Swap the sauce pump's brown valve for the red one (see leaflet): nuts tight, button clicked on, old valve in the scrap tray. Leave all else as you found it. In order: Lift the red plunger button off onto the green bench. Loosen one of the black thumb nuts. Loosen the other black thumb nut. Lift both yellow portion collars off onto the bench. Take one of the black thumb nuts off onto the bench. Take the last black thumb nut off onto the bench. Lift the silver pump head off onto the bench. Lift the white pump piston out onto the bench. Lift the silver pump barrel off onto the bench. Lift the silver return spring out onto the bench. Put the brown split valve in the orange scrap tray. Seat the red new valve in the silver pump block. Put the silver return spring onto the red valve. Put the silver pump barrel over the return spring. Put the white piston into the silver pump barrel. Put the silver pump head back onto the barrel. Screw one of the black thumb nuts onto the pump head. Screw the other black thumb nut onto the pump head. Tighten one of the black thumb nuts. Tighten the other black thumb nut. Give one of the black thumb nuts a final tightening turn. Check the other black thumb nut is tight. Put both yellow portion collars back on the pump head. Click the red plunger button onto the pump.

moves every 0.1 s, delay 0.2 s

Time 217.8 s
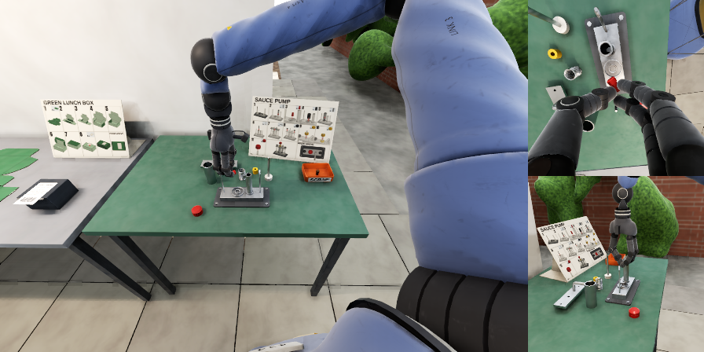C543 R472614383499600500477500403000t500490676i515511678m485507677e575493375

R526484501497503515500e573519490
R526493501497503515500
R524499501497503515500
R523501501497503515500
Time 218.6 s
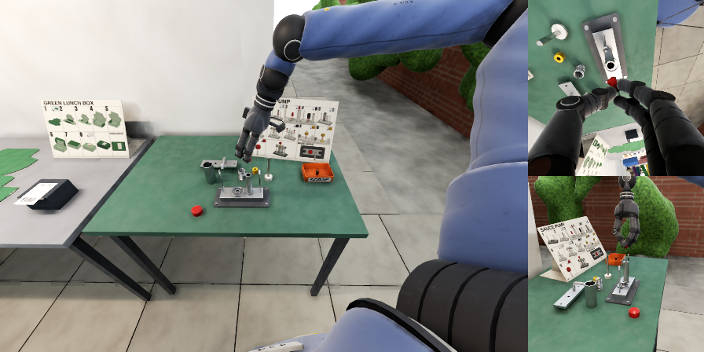C543 R489602384461592495472483405000t500490676i515511678m485507677e628508363

R526512501497503516500
R527516501497503517500
R527519501497504518500
R528523501497504518500
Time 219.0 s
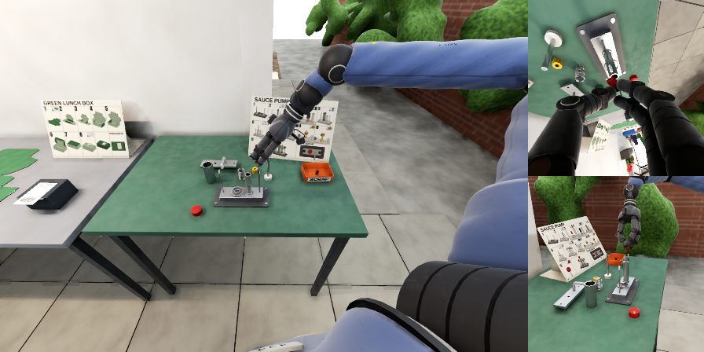C543 R501606385440580493473472408000t500489676i515510678m485507677e654528350

R529527501497504518500
R528534501497504518500
R526539501497503517500
R522545501498503514500
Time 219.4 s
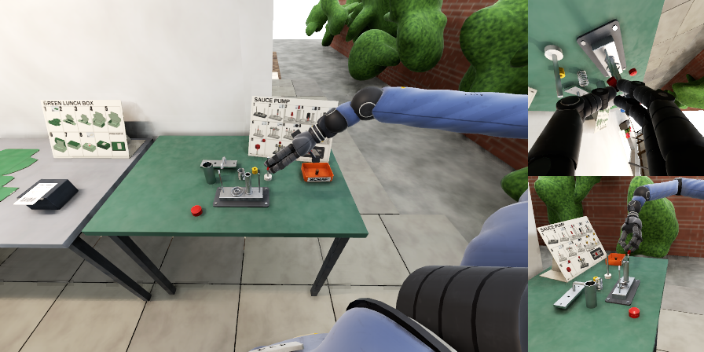C543 R513617387421561494476461411000t500489676i515510678m485507677e673549331

R516547500498503511500
R510543499499502507500e501506500
R504534499500501503500
R500521499
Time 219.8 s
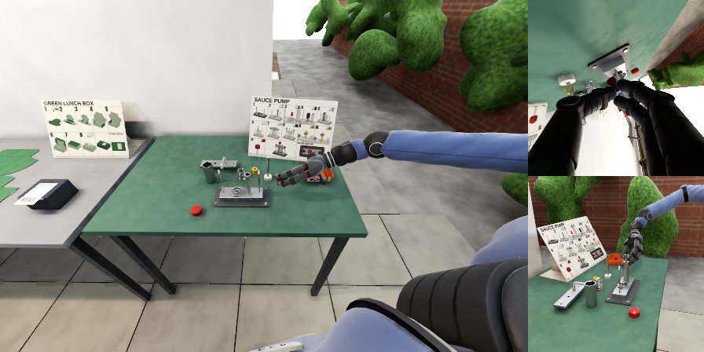C543 R522636388410543496482453414000t500489676i515510678m485507677e679559321

R499510498500500500500
R500502499
hold
hold
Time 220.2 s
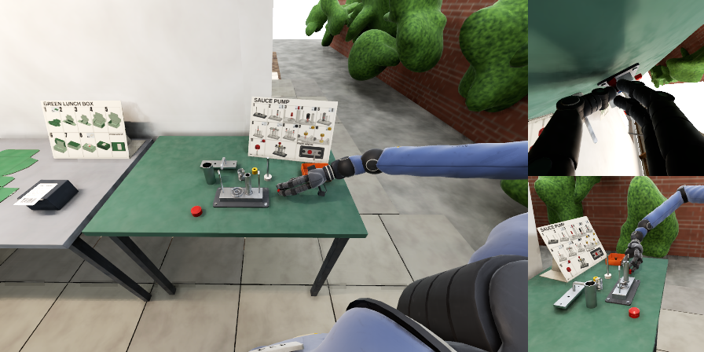C543 R523647387408540496483452414000t500489676i515510678m485507677e678561324

hold
R499500499
R499503499
R500504499e499506500
R500503499
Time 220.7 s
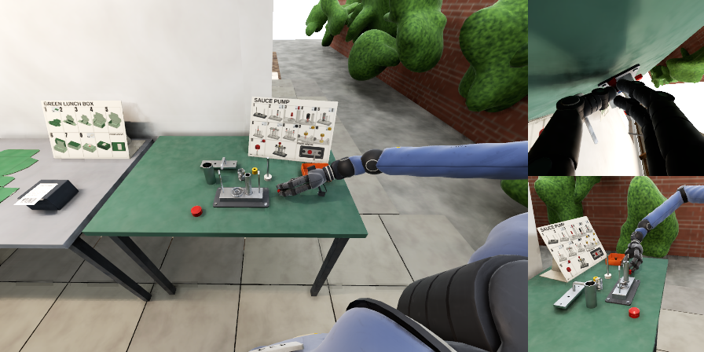C543 R523647388408540496483452414000t500489676i515510678m485507677e678561324

R500502498
R499500499
R499498499
hold
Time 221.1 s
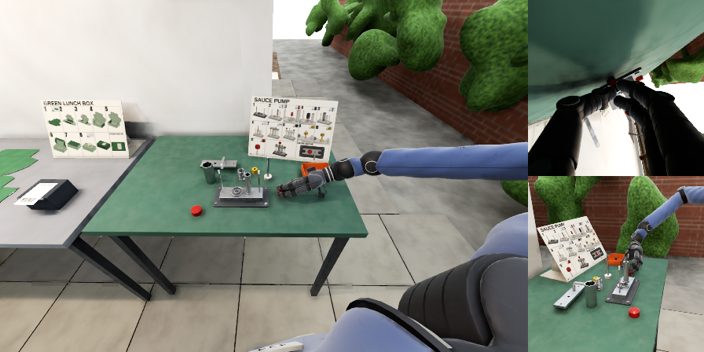C543 R524649388408540496483452414000t500489676i515510678m485507677e678562324

hold
hold
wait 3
R499500499
hold
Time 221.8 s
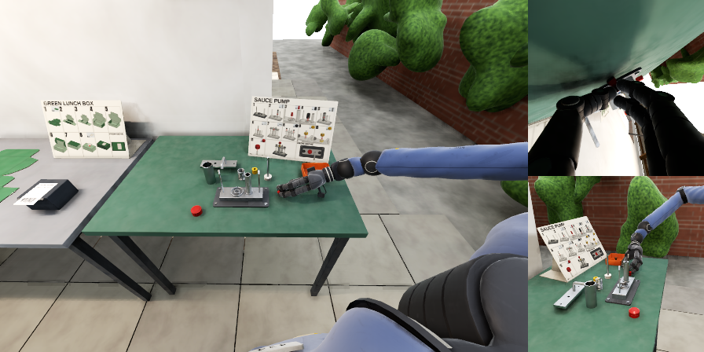C543 R524649388409540496482452414000t500490676i515510678m485507677e678562324

R500499498
hold
hold
R499499499
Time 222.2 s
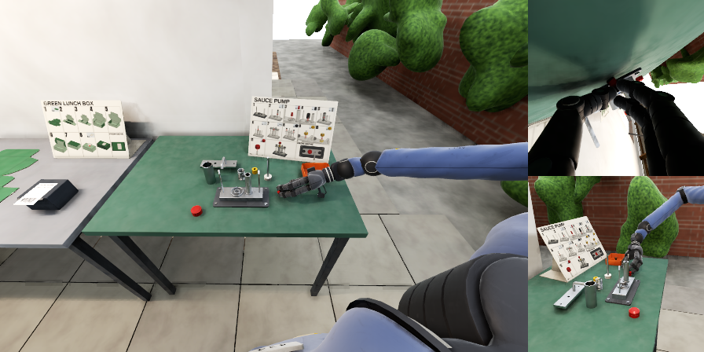C543 R524649388408540496482452414000t500490676i515510678m485507677e678562324

Rt500501500i500498500
Rt500499500i500501500m500501500
Rt500497500i500502500m500503500
Rt500496500i500503499m500504500
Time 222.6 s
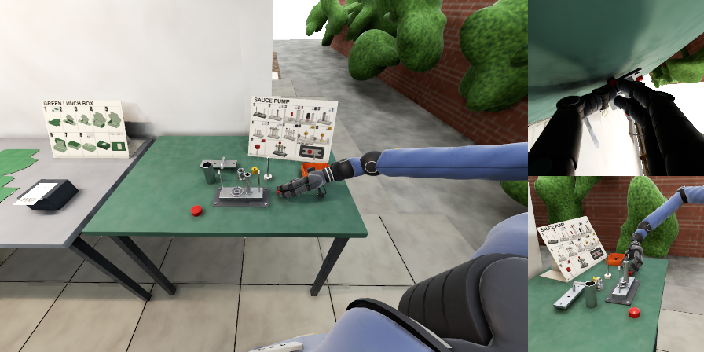C543 R524649388408540496483452414000t500490676i515511679m485507677e678562324

Rt500495500i500504500m500505500
Rt500487500i500511500m500513501
Rt500483500i500512500m500515501
hold
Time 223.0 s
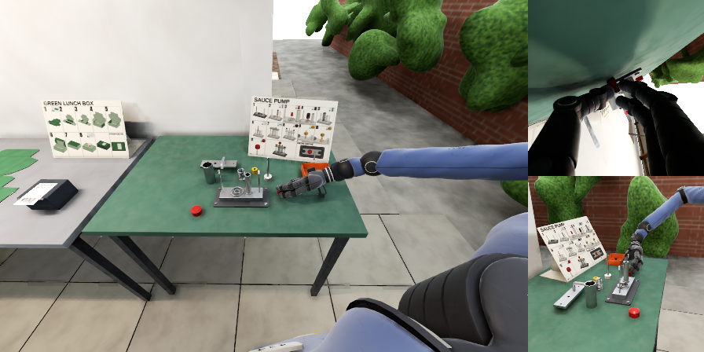C543 R524649388409540496482452414005t500485676i515514678m485511677e678562324

Rt500496500i500505500
Rt500501500
Rm500501500
hold
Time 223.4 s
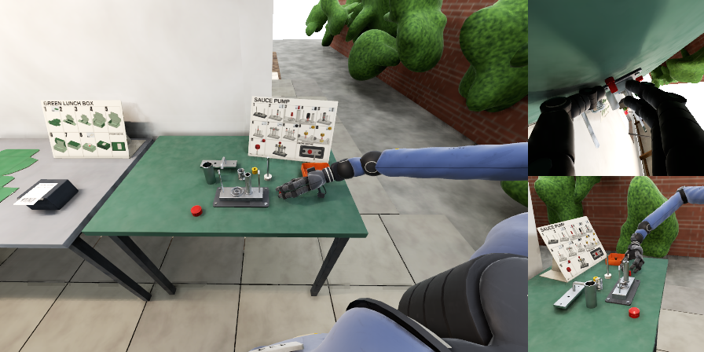C543 R524649388409540496482452414031t500471676i515525678m485525678e678562324

hold
R500489499i500499500
R499479499t500508498i500493498m500494498
R498476499501498495500t500503500i500497500m500497500
R497477499503495490500t500507498i500494498m500495499
